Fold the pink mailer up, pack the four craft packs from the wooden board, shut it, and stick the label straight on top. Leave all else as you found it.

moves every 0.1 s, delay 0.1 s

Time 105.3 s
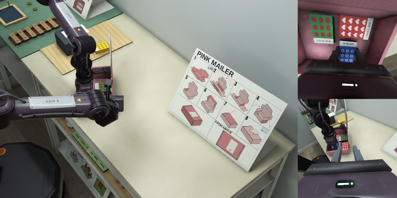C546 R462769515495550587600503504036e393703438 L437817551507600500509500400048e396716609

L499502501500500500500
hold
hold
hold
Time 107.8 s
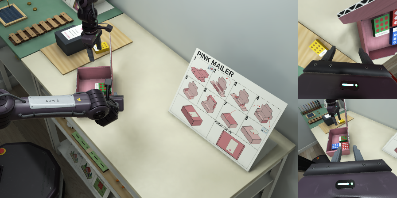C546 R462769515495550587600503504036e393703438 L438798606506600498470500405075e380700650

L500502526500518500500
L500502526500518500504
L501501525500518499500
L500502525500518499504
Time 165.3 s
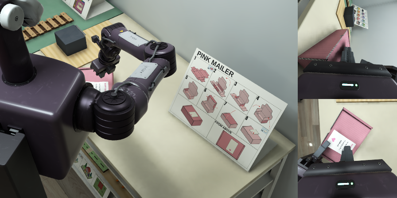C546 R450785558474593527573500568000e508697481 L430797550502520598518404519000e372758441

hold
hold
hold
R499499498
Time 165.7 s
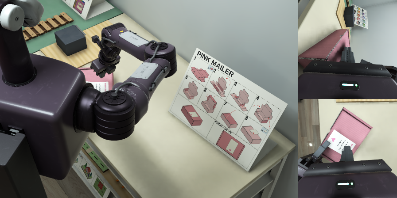C546 R450785558474593527573500568000e508697481 L430797550502520598518404519000e372758441

hold
hold
hold
R500511499e494503502
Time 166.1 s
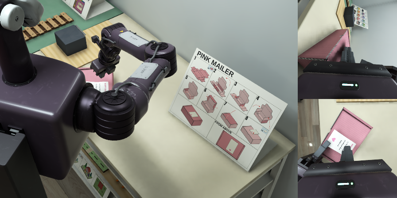C546 R450785558474593527573500568000e508697481 L430797550502520598518404519000e372758441

R500523499
R500526499
R500522499
R501518499
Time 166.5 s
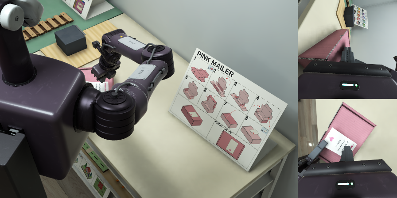C546 R450792558474593527573500568000e506701481 L430797550502520598518404519000e372758441

R500514499
R499512498
R500510499
R501506499
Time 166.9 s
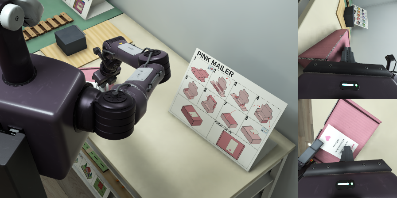C546 R450800558474593527573500568000e503705481 L430797550502520598518404519000e372758441

L499500499500500500513
hold
hold
hold
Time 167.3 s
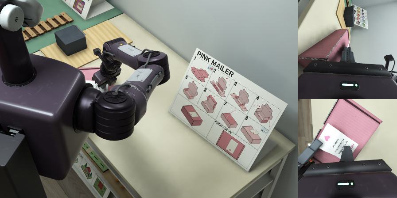C546 R450801558474593527573500568000e503705481 L430797550502520598518403519000e372758441

hold
hold
L500499498
L500498490
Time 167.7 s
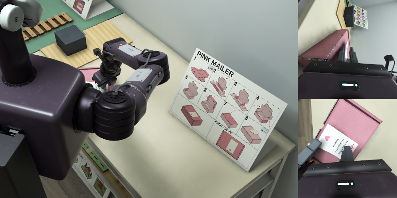C546 R450801558474593527573500568000e503705481 L430797550502520598518403519013e372758441

L499498481e494500492
L498498477
R500503499 L498496476500500500506
R498496499 L498490468
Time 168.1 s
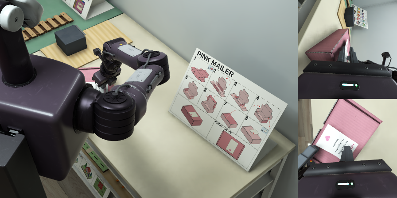C546 R450801558474593527573500568000e503705481 L430796543502520598518404519013e370757437

R493489498 L497484458501500500527
R480488497 L497479454
R471493496 L497478457e487492478
R478502496 L497486474
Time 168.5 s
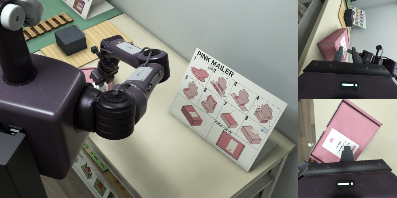C546 R446798558474593527573500568000e502704481 L429790527503520598518403519035e364755426

R492508499 L498495492
R500512500
R501511500
R501505499
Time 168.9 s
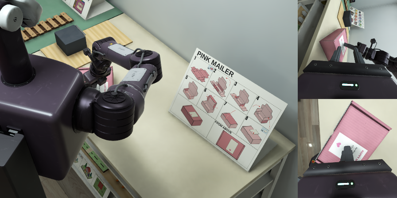C546 R440801557475593527573500568000e497706482 L428787520502519598518403519040e362754423

R500503498
R498496498e500495501
R494488497e500491503
R481486498
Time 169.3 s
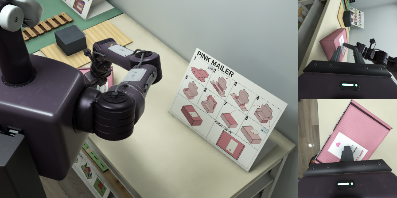C546 R440801557474593527573500568000e497706482 L428787520502519598518403518040e362754423

R471493496
R478502496
R492509498
R501512499
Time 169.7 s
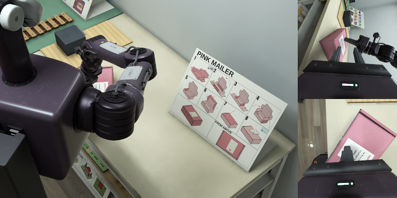C546 R431798556474593527573500568000e492705484 L428786520502519598518403518040e362753423

R502511499
R501506499
hold
L500500500
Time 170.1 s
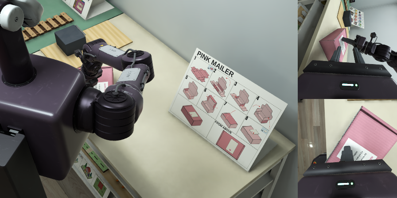C546 R431802557474593528573500568000e491707483 L429786520502519598518403518040e362753423

hold
hold
hold
R501491498
R504476497500500500512
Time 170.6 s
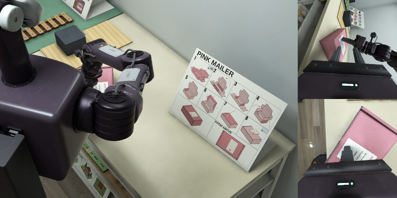C546 R431802557474593528573500568000e491707483 L429787520502519598518403518040e362754423

R516465495
R530463491500500500526e537478495
R539465488e541477491
R543467487500500500528e541480487
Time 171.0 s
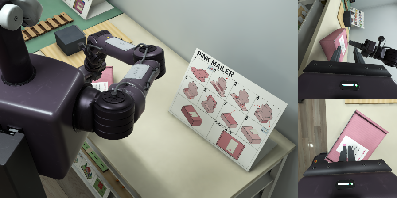C546 R438789555474593528573500568012e502700482 L428787521502519598518403519040e362754423

R543468488e539482483
R540470489e533484483
R524482492e520489488
R507493496
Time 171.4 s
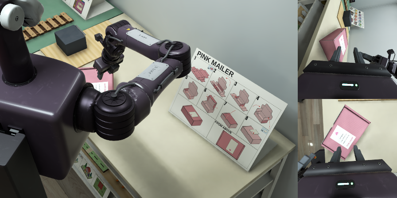C546 R454777550474593528573500568040e520692475 L429786520502519598518403518040e362753423

hold
hold
R499500500
hold
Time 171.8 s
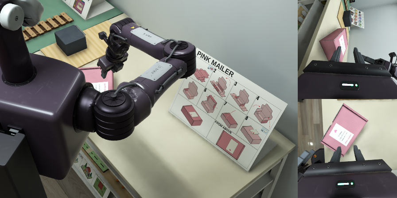C546 R458774549474593528573500568040e522691474 L429787520502519598518403518040e362753423

hold
hold
hold
hold
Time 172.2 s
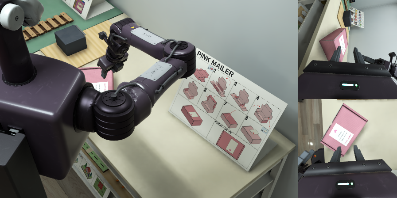C546 R458774549474593528573500568040e521691474 L429787520502519598518403518040e362753423

hold
hold
hold
hold
